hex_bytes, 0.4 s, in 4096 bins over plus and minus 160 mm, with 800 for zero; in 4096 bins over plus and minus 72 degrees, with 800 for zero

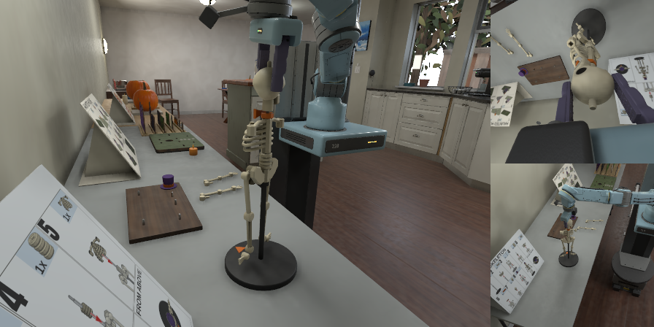R 30 7 489, -5 99 12, 31 13 -94, 51. Camera 363, 1 31 95, 100 -2 0

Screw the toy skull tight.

81780380080080A85B6CE
